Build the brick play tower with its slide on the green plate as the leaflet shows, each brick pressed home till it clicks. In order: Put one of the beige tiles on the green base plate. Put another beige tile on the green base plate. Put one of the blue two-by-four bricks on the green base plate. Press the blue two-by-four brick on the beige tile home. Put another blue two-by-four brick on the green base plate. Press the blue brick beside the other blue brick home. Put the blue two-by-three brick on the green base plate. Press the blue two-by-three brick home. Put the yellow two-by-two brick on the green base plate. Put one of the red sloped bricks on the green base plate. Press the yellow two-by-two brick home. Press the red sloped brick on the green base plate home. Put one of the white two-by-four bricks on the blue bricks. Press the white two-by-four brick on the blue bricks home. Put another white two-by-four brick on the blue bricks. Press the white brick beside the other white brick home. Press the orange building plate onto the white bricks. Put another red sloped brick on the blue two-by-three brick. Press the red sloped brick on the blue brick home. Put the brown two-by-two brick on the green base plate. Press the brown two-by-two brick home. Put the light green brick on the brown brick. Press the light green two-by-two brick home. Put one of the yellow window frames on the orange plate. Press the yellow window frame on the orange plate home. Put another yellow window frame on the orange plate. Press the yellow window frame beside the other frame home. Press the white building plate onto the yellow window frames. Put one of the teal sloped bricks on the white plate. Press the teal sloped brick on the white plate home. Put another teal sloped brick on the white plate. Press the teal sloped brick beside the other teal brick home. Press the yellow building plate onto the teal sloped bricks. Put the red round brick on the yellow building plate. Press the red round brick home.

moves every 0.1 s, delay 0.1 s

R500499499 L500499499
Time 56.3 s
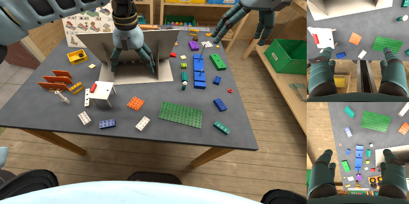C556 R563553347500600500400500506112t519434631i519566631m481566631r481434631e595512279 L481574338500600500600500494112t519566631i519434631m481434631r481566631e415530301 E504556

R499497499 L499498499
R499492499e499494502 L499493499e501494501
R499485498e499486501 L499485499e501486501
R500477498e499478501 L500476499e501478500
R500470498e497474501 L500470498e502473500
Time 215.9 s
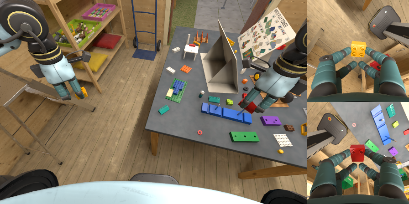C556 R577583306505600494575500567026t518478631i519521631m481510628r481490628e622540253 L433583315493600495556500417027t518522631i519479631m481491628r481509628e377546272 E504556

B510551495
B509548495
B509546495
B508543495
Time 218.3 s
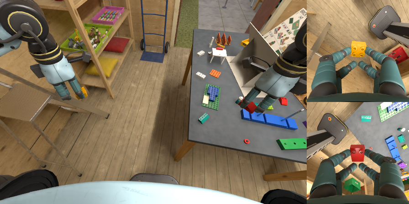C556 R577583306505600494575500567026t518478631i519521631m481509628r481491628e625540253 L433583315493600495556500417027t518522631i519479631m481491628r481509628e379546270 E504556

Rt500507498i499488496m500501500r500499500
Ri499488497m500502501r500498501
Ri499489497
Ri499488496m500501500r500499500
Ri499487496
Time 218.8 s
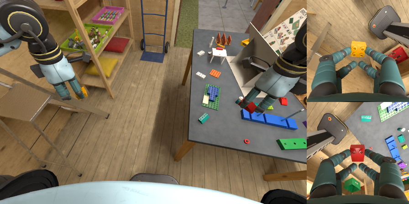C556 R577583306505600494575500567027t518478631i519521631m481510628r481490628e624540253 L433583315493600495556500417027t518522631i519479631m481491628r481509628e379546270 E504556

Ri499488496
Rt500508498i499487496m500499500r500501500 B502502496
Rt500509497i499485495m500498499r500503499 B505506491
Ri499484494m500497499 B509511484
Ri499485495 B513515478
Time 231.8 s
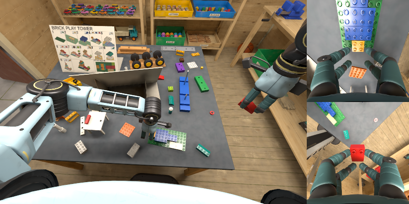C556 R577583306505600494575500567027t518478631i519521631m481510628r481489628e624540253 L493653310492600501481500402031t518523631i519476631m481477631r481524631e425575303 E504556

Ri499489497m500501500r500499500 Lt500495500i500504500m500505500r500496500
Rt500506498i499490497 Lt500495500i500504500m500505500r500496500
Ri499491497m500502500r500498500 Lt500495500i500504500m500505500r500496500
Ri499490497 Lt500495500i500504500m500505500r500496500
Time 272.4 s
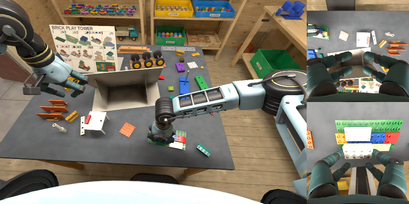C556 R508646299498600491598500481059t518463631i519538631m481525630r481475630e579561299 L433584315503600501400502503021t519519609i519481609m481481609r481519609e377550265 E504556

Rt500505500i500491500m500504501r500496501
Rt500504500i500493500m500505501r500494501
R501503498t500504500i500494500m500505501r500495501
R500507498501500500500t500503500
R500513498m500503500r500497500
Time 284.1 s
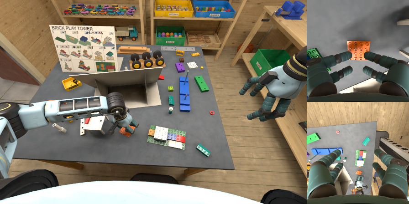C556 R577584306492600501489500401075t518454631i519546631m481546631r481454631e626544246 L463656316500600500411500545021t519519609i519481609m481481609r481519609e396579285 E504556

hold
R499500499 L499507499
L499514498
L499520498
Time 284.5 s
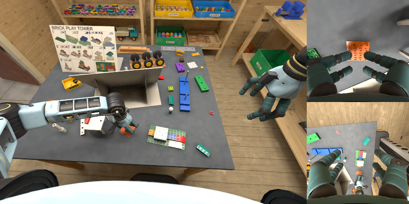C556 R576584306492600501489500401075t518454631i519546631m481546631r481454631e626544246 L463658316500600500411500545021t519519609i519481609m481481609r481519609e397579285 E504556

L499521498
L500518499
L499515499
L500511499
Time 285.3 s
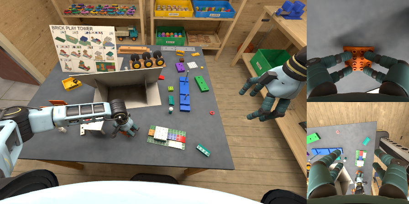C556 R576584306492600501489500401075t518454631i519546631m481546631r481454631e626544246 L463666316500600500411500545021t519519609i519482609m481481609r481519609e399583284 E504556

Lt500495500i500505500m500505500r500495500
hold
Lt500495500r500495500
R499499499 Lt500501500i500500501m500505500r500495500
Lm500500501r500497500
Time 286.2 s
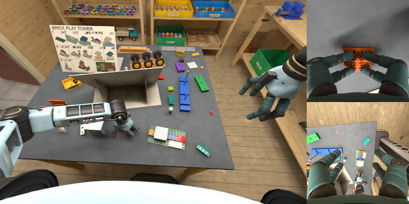C556 R576584306492600501489500401075t518454631i519546631m481546631r481454631e626544247 L463667316500600500411500545014t519515609i519485609m481485609r481514609e399583284 E504556

Lr500493495
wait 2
L499497499
L499494499
L499491499t500495497i500507496m500506496r500494496
L500489499t500496498i500506497m500505497r500495497
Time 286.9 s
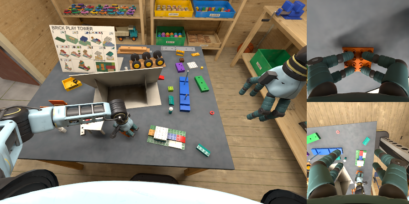C556 R576584306492600501489500401075t518454631i519546631m481546631r481454631e626544246 L463666316500600500411500545014t519515609i519485609m481485609r481514609e398582284 E504556

L500486499
L500483500i500506496e498491504
L500474500500501500500
L499465499500502501500
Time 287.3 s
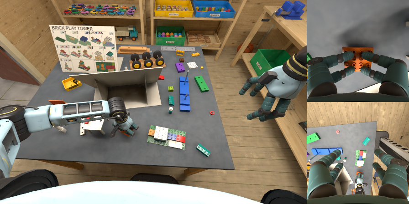C556 R576584306492600501489500401075t518454631i519546631m481546631r481454631e626544246 L463661316500600500411500545014t519515609i519484609m481485609r481514609e397580285 E504556

L498454499500505501500
L497444499500508500500t500496497i500507495
L492436499499510500500t500495497i500508495m500506497r500494496
L487430499499512500500i500509494m500507496
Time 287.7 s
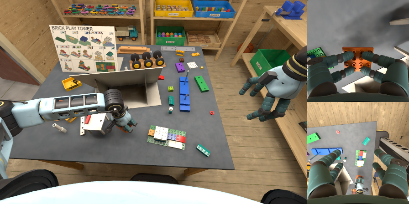C556 R576584306492600501489500401075t518454631i519546631m481546631r481454631e626544246 L462645316500600501414500551014t519515609i519484609m481486609r481514609e393573285 E504556

L479429499499512500500
L472430498499513500500
L466433498500513500500
L462434498500513501500
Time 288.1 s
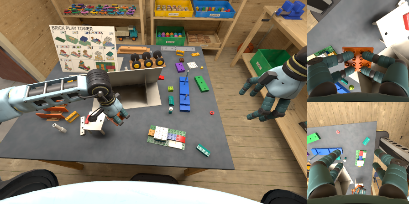C556 R576584306492600501489500401075t518454631i519546631m481546631r481454631e626544246 L455621315500600500422500562014t519515609i519485609m481486609r481514609e386563280 E504556

L460435498499513501500
L460436498499512501500
L462441499499511500500
L466447499499510500500
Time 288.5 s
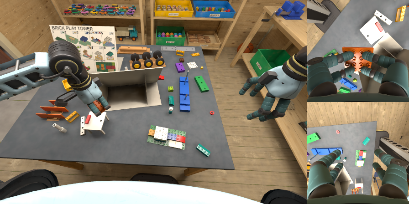C556 R576584306492600501489500401075t518454631i519546631m481546631r481454631e626544246 L442600315500600501431499573014t519515609i519485609m481486609r481514609e379554271 E504556

L472456499499508500500
L478465498
L486478499
L493489499500501501500
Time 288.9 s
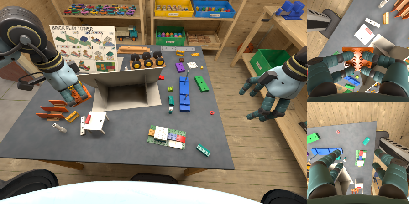C556 R576584306492600501489500401075t518454631i519546631m481546631r481454631e626544247 L433585315500600500438500578014t519515609i519485609m481486609r481514609e377550266 E504556

hold
hold
hold
B499499501
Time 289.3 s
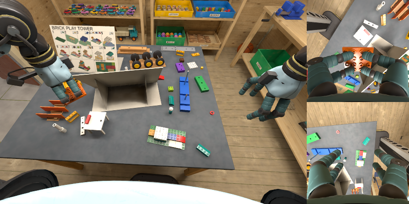C556 R576584306492600501489500401075t518454631i519546631m481546631r481454631e626544246 L432584315500600500438500579014t519515609i519485609m481486609r481514609e377550266 E504556

B497496503
B494491506
B491485509
Lt500494496m500506497 B487480513
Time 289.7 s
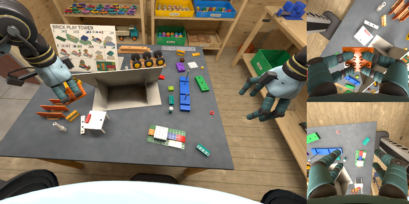C556 R577584306493600500489500401075t518454631i519546631m481546631r481454631e628544246 L433584314500600500438500579014t519515609i519485609m481486609r481514609e379550264 E504556

B484476516
B481471519
B479466522
B477462525
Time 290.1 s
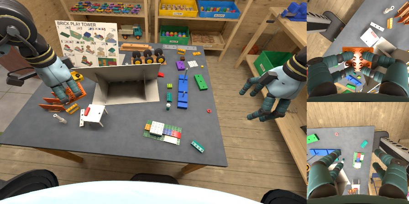C556 R577584306493600501489500401075t518454631i519546631m481546631r481454631e629544246 L432584315500600500438500579014t519515609i519484609m481486609r481514609e379550264 E504556

B474459527
B472455530
B470451532
B468448534
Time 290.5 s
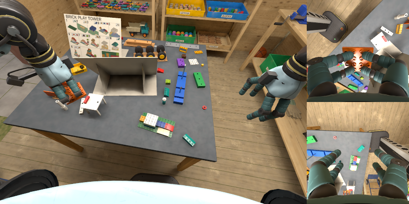C556 R577584306493600501489500401075t518454631i519546631m481546631r481454631e629544246 L432584315500600500438500579014t519515609i519484609m481486609r481514609e380550263 E504556

B466446536
L501499499 B464443538
B463440539
B463439540
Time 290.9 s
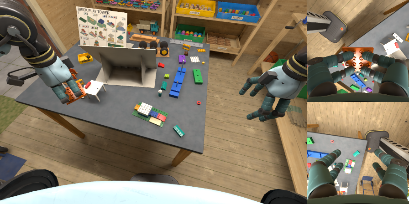C556 R577584306493600501489500401075t518454631i519546631m481546631r481454631e630544246 L432584315500600500438500579014t519515609i519484609m481486609r481514609e380550262 E504556

B462438541
B461437542
B461436542
Li500509493r500494497 B461436542
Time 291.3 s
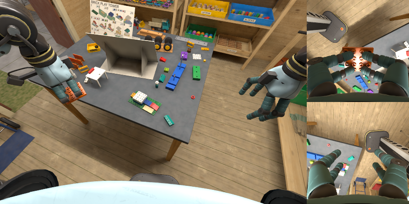C556 R576584306492600501489500401075t518454631i519546631m481546631r481454631e629544246 L432584315500600500438500579014t519515609i519484609m481486609r481514609e380550262 E504556

B461437541
B462438541
B463439540
B464440539
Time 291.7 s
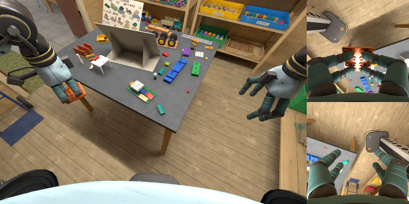C556 R576584307492600501489500401075t518454631i519546631m481546631r481454631e629544247 L432584315500600500438500579014t519515609i519484609m481486609r481514610e380550263 E504556

B464442538
B466444537
B467447535
B469451532
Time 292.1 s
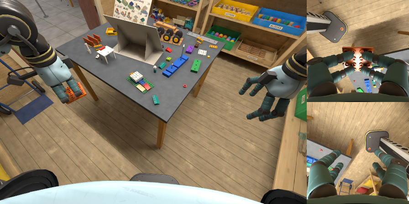C556 R576584307492600501489500401075t518454631i519546631m481546631r481454631e628544247 L432584315500600500438500579014t519515609i519484609m481486609r481514610e379550263 E504556

B471454530
B474458528
B476462526
B478466523
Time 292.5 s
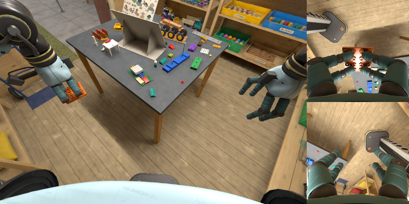C556 R576584307492600501489500401075t518454631i519546631m481546631r481454631e627544247 L432584315499600500438500579014t519515609i519484609m481486609r481514610e378550264 E504556

B481470520
B484475517
B487480513
B490484510
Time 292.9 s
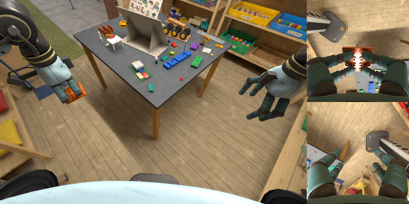C556 R576584307492600501489500401075t518454631i519546631m481546631r481454631e627544247 L432584315499600500438500579014t519515609i519484609m481486609r481514610e377550266 E504556

B493489507
B496494504
hold
hold
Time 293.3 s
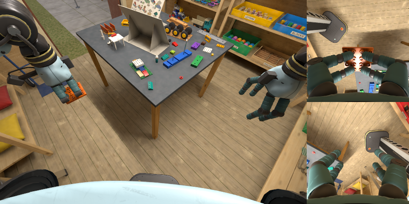C556 R576584307492600501489500401075t518454631i519546631m481546631r481454631e626544247 L432584315499600500438500579014t519515609i519484609m481486609r481514610e377550267 E504556

hold
hold
hold
hold
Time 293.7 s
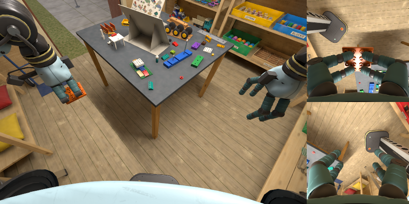C556 R576584306492600501489500401075t518454631i519546631m481546631r481454631e627544246 L432584315500600500438500579014t519515609i519484609m481486609r481514610e377550266 E504556

B501499500
B503497501
B507494503
B511490504
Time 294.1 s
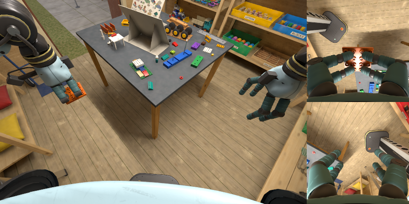C556 R577583307493600501489500401075t518454631i519546631m481546631r481454631e627544248 L432584315500600500438500579014t519515609i519484609m481486609r481514610e378550267 E504556

B514486505
B518482506
B521479507
B525476508
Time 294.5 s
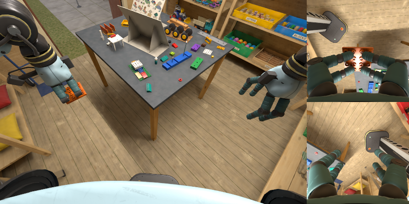C556 R577584307493600501489500401075t518454631i519546631m481546631r481454631e628544249 L432584315500600500438500579014t519515609i519484609m481486609r481514610e379550268 E504556

B528474510
B531471511
B534468512
B537465513
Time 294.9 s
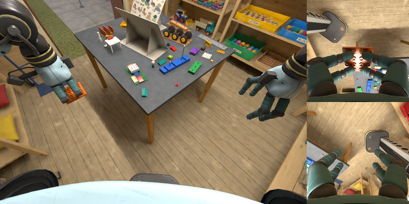C556 R577584307493600501489500401075t518454631i519546631m481546631r481454631e629544249 L432584315500600500438500579014t519515609i519484609m481486609r481514610e379550268 E504556

Li500510492r500495497 B540462514
B542460514
B545458515
B547456516
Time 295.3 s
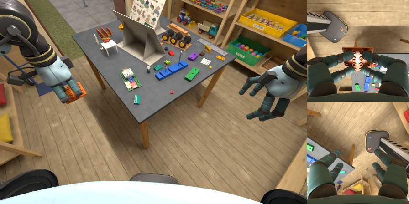C556 R576584307492600501489500401075t518454631i519546631m481546631r481454631e629544250 L432584315500600500438500579014t519515609i519484609m481486609r481514610e380550268 E504556

B549455517
B550453517
B551452518
B553450518
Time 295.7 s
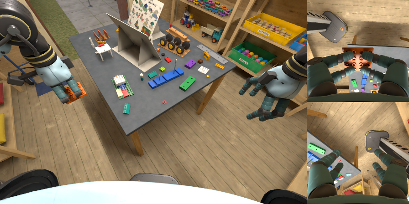C556 R576584306492600501489500401075t518454631i519546631m481546631r481454631e629544250 L432584315500600500438500579014t519515609i519485609m481486609r481514610e380550268 E504556

B554450518
B555449519
B555449519
B555448519
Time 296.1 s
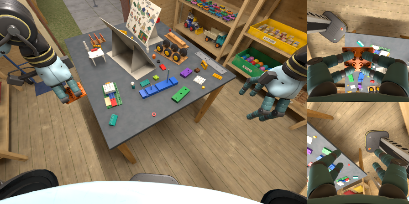C556 R576584307492600501489500401075t518454631i519546631m481546631r481454631e629544250 L432584315500600500438500579014t519515609i519485609m481486609r481514610e380550269 E504556

B555448519
B555449519
B554449518
B553450518
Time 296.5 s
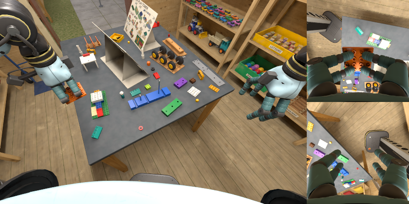C556 R576584306492600501489500401075t518454631i519546631m481546631r481454631e629544250 L432584315499600500438500579014t519515609i519485609m481486609r481514610e380550268 E504556

B552451518
B551452518
B550453517
B548455516
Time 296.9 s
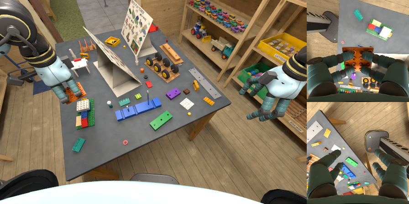C556 R576584306492600501489500401075t518454631i519546631m481546631r481454631e629544250 L432584315499600500438500579014t519515609i519485609m481486609r481514610e379550268 E504556

B546458516
B543460515
B541461514
B538463513
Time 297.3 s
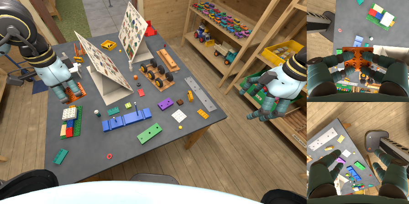C556 R576584306492600500489500401075t518454631i519546631m481546631r481454631e628544249 L432584315499600500438500579014t519515609i519485609m481486609r481514610e379550267 E504556

B536466513
B533469511
B530472510
B526475509
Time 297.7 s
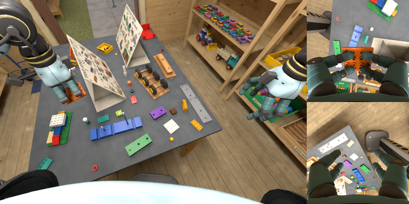C556 R576584306492600501489500401075t518454631i519546631m481546631r481454631e627544248 L432584315499600500438500579014t519515609i519485609m481486609r481514610e378550267 E504556

Lt500494495m500505497 B523478508
B520481507
B516485506
B512488505
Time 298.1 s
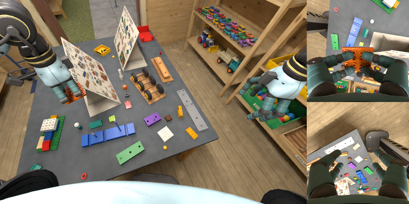C556 R576584306492600501489500401075t518454631i519546631m481546631r481454631e627544247 L432584315499600500438500579014t519515608i519485609m481486609r481514610e377550266 E504556

B509492503
B505495502
hold
hold
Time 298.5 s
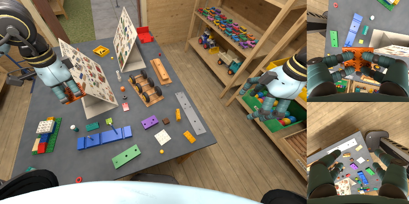C556 R576584306492600500489500401075t518454631i519546631m481546631r481454631e626544246 L432584314499600500438500579014t519515608i519484609m481486609r481514610e377550266 E504556

hold
hold
hold
hold
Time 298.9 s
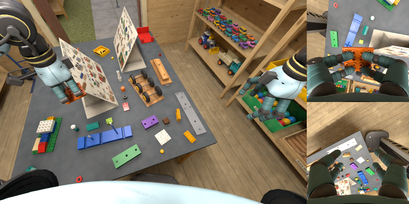C556 R576584306492600501489500401075t518454631i519546631m481546631r481454631e627544247 L432584315500600500438500579014t519515608i519484609m481486609r481514610e377550267 E504556

hold
hold
L489508498500499500500
L478519499500496500500
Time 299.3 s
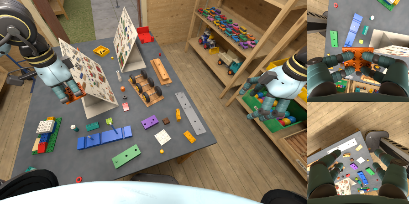C556 R576584306492600501489500401075t518454631i519546631m481546631r481454631e626544246 L432584315500600500438500579014t519515608i519484609m481486609r481514610e377550266 E504556

L465530500500490500500
L456537500500484500500
L448543499500479499500
L444546499500476499500
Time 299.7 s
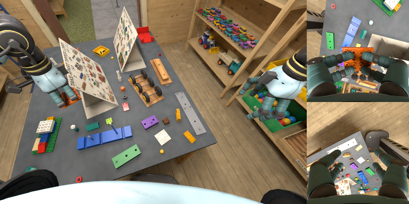C556 R576584306492600501489500401075t518454631i519546631m481546631r481454631e626544246 L421594315500600499429501570014t519515608i519484609m481486609r481514610e374549254 E504556

L442548499500474500500
L441549500500473500500
L441549500501473500500
L441550500501474500500
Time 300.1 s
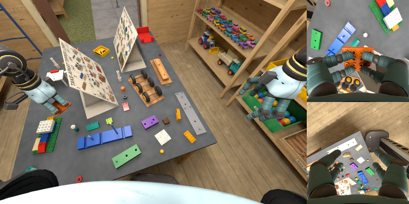C556 R576584306492600501489500401075t518454631i519546631m481546631r481454631e626544247 L401611315502600499411502546014t519515608i519484609m481486609r481514610e373547244 E504556

L441550499501474501500
L441550499501474501500
L441549499501473500500
L442549500501474500500
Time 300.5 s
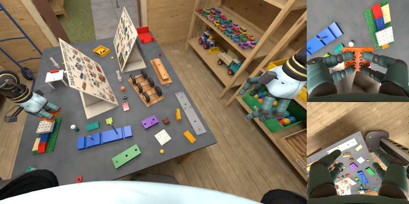C556 R576584306492600501489500401075t518454631i519546631m481546631r481454631e627544247 L381628315502600500402502518014t519515608i519484609m481486609r481514610e373547244 E504556

L446545500501475500500
L452541500501478501500
L460533500501484501500
L469526500501490501500
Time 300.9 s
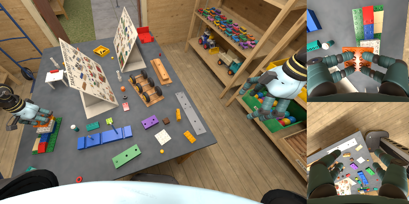C556 R576584306492600501489500401075t518454631i519546631m481546631r481454631e627544247 L363643315503600501401503490014t519515608i519485609m481486609r481514610e373552249 E504556

L481516500
hold
Lt500495497i500509494m500504498r500496498
Li500507495m500503499r500497498
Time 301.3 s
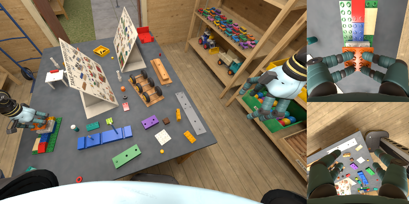C556 R576584306492600501489500401075t518454631i519546631m481546631r481454631e627544246 L357649315503600501401503484014t519515608i519485609m481486609r481514610e374554251 E504556

hold
hold
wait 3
L502499500
hold
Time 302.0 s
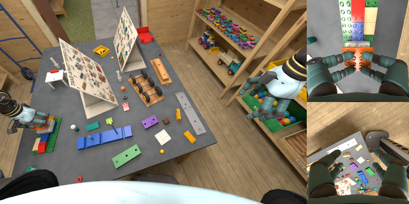C556 R576584306492600501489500401075t518454631i519546631m481546631r481454631e627544247 L357649315502600501401503484014t519515608i519484609m481486610r481514610e374554251 E504556

hold
hold
hold
L500502498500499500500
L500505498
